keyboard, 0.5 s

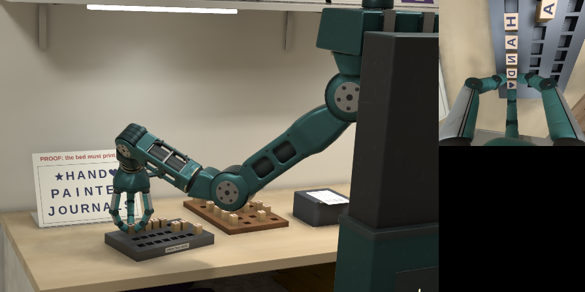R -192 601 1735, 1 100 2, 15 2 -99, 20, tips 0 -18 152, 16 9 152, -15 9 152. Base. Camera 649, 1 22 98, 100 -5 0

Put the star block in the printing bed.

> z8 thumb 0 -3 0 index 3 2 0 middle -4 2 0
